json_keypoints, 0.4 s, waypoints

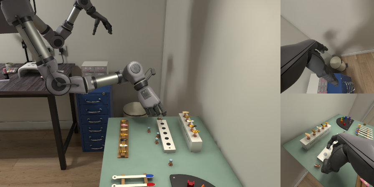R 520 -484 862, 43 1 -90, -16 -98 -8, 21, tips 15 23 109, 23 75 111, 5 43 74, -11 40 66, -27 38 59. L 523 215 1116, 0 0 -100, -100 0 0, 96, tips 15 12 123, 26 -105 124, 5 -106 125, -16 -106 122, -40 -102 103. Base. Camera 36 -1140 1331, 46 78 -42, 87 -50 2
{"right": {"points": [469.0, -484.4, 970.6, 523.6, -463.5, 863.9, 516.9, -504.0, 860.4], "thumb": [15.4, 22.7, 108.5], "index": [23.4, 74.6, 110.8], "middle": [5.0, 43.2, 74.0], "ring": [-11.3, 40.2, 65.9], "little": [-27.1, 38.0, 59.4]}, "left": {"points": [522.7, 214.9, 1235.5, 464.7, 214.9, 1115.6, 580.7, 214.9, 1115.5], "thumb": [15.0, 12.0, 123.1], "index": [25.9, -105.4, 124.4], "middle": [5.0, -106.2, 125.3], "ring": [-16.1, -106.4, 121.7], "little": [-39.7, -102.0, 103.2]}, "base": [0.0, 0.0, 0.000]}

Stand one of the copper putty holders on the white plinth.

{"right": {"points": [487.2, -488.7, 972.0, 525.2, -459.0, 860.6, 529.3, -496.8, 858.4], "thumb": [15.3, 22.9, 108.5], "index": [23.2, 70.6, 109.4], "middle": [5.0, 43.2, 74.8], "ring": [-11.3, 40.2, 66.7], "little": [-27.1, 37.0, 59.2]}, "left": {"points": [522.6, 214.9, 1235.4, 464.6, 215.0, 1115.5, 580.6, 214.9, 1115.4]}, "base": [0.0, -0.1, 0.000]}
